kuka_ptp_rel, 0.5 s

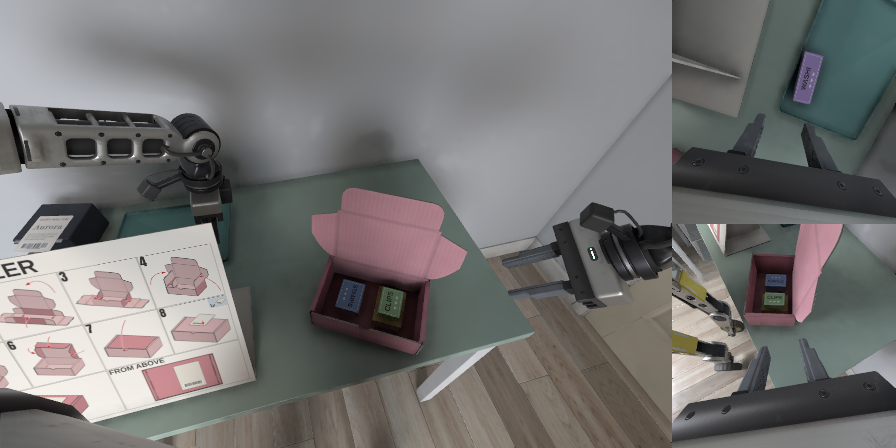R joints 38 65 -53 104 -77 62 -78, 407 -211 175, 5 64 -77, 98 12 17, 40. L joints 82 53 -109 87 -98 74 -21, 444 346 112, -9 14 -99, 84 54 0, 51. Torso joints 482. Base. Head 12 50. Camera 115 16 590, 63 13 -77, 21 -98 0

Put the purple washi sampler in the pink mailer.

R: PTP_REL {A1 0.18, A2 0.07, A3 0.08, A4 0.18, A5 0.03, A6 0.17, A7 0.24}
L: PTP_REL {A1 -1.60, A2 5.15, A3 -3.13, A4 -6.44, A5 1.69, A6 -6.10, A7 -10.84}
SET_torso({t1 -1.8})
